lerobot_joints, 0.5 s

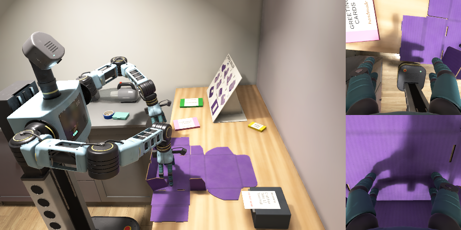R joints 90 17 -105 87 -90 74 -22, 473 -24 864, 2 0 -100, 3 -100 0, 112, tips 18 -63 131, 19 65 131, -19 65 130, -19 -64 131. L joints 99 74 -105 129 -101 73 -26, 414 245 929, 21 -7 -97, 10 -99 10, 112, tips 19 66 131, 19 -66 131, -19 -66 131, -19 66 131. Torso joints 684. Base. Camera 643 -847 1643, -13 85 -51, 99 9 -9
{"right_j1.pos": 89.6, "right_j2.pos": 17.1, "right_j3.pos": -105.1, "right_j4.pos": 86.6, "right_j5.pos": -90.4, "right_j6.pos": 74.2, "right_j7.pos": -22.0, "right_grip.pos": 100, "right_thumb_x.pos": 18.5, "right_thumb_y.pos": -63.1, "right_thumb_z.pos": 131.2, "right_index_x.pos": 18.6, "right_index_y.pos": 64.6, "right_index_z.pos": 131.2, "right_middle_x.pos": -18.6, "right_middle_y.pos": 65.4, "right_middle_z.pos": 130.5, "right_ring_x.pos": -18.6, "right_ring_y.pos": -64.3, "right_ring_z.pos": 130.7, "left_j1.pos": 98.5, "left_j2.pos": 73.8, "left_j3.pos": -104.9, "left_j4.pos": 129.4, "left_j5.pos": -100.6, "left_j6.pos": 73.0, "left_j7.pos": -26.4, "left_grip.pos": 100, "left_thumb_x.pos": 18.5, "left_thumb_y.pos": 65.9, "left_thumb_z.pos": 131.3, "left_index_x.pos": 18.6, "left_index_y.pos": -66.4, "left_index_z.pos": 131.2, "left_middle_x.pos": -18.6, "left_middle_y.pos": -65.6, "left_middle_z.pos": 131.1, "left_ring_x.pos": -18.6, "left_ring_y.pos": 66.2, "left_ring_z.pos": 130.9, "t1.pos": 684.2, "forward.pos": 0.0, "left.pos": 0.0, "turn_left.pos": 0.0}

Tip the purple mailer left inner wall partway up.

{"right_j1.pos": 88.5, "right_j2.pos": 16.8, "right_j3.pos": -106.0, "right_j4.pos": 85.8, "right_j5.pos": -91.2, "right_j6.pos": 73.2, "right_j7.pos": -22.2, "right_grip.pos": 87, "right_thumb_x.pos": 18.5, "right_thumb_y.pos": -61.7, "right_thumb_z.pos": 132.2, "right_index_x.pos": 18.6, "right_index_y.pos": 61.3, "right_index_z.pos": 132.0, "right_middle_x.pos": -18.6, "right_middle_y.pos": 60.9, "right_middle_z.pos": 131.8, "right_ring_x.pos": -18.6, "right_ring_y.pos": -61.4, "right_ring_z.pos": 131.7, "left_j1.pos": 83.2, "left_j2.pos": 92.5, "left_j3.pos": -116.6, "left_j4.pos": 134.5, "left_j5.pos": -130.6, "left_j6.pos": 44.2, "left_j7.pos": -23.6, "left_grip.pos": 100, "left_thumb_x.pos": 18.6, "left_thumb_y.pos": 65.5, "left_thumb_z.pos": 131.3, "left_index_x.pos": 18.6, "left_index_y.pos": -66.3, "left_index_z.pos": 131.3, "left_middle_x.pos": -18.6, "left_middle_y.pos": -65.9, "left_middle_z.pos": 130.9, "left_ring_x.pos": -18.6, "left_ring_y.pos": 66.1, "left_ring_z.pos": 131.0, "t1.pos": 683.2, "forward.pos": 0.0, "left.pos": 0.0, "turn_left.pos": 0.0}
